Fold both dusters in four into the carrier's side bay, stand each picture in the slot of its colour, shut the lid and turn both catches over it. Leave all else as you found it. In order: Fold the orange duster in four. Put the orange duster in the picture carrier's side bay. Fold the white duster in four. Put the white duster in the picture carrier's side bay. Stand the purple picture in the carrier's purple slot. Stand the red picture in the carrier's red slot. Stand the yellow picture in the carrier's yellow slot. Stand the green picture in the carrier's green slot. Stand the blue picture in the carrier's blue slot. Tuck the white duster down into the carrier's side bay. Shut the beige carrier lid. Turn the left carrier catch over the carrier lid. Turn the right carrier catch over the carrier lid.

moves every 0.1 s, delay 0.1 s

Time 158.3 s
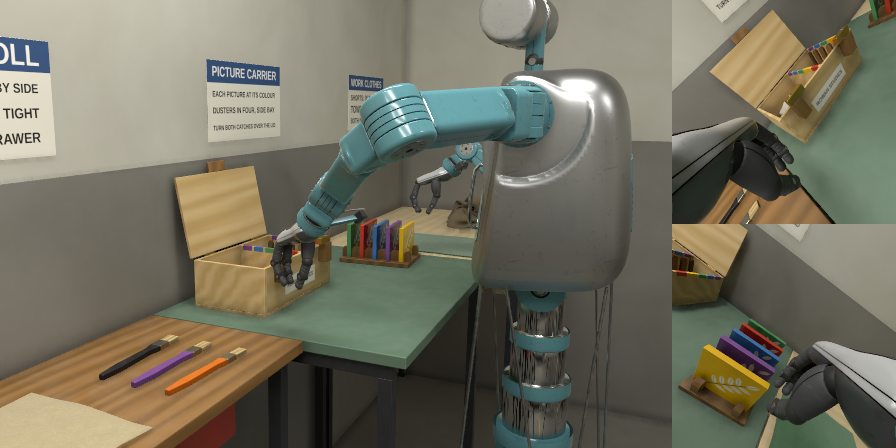C510 R560578735485599492410490541017t515531625i521563626m504562625e641566690 L476588565495600504575507434016t515469624i521437625m504437626e520507489

B517519531
B507508513
hold
hold
hold
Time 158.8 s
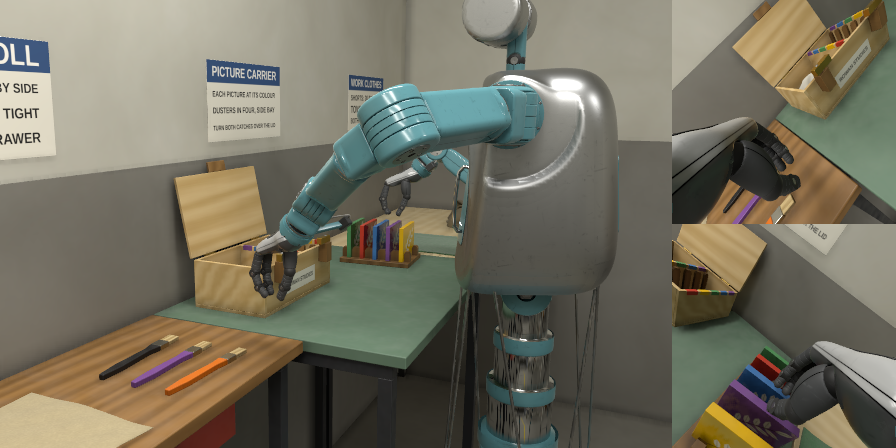C510 R542578726486599491407490535017t515531625i521563626m504562625e622566687 L470588550495600504579507440016t515469624i521437625m504437626e520507476

hold
hold
hold
R500503500
R500505500
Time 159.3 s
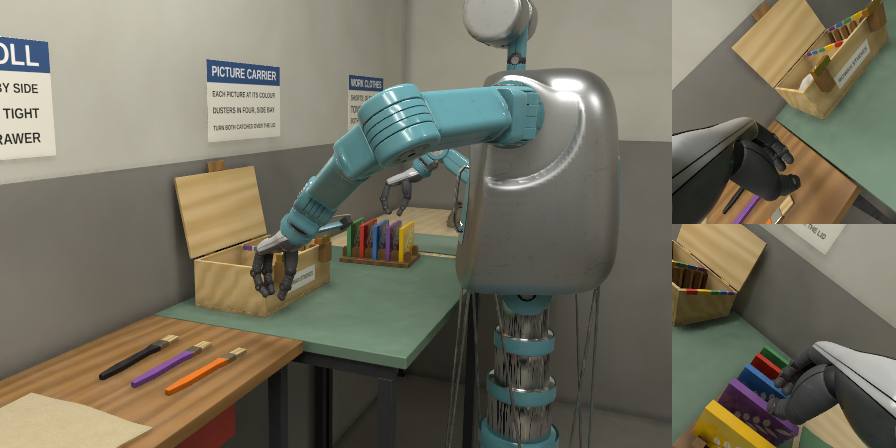C510 R542578726486599491407490535017t515531625i521563626m504562625e623566687 L470589551495600504579507440016t515469624i521437625m504437626e520507476

R500506500
R500505500
R500504500
hold
R500500500
